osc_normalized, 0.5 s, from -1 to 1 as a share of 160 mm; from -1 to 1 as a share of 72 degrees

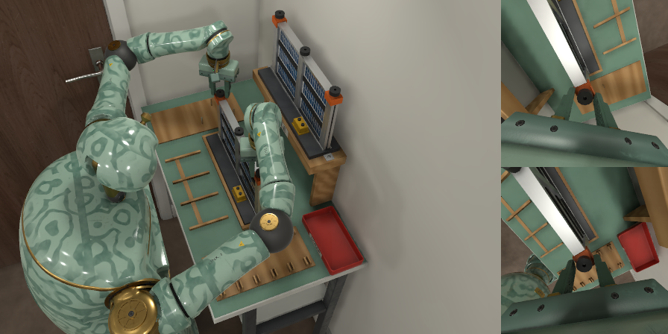R 463 116 218, 0 0 -100, 96 -29 0, 35. L 447 452 220, 0 0 -100, -82 58 0, 35. Base. Camera 176 -625 1259, 20 58 -79, 95 -32 1

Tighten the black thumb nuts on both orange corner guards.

[-0.003, 0.007, 0.000, 0.000, 0.000, 0.479, 0.37, -0.002, 0.002, -0.005, 0.000, 0.000, 0.536, 0.36, 0.000, 0.000, 0.000]
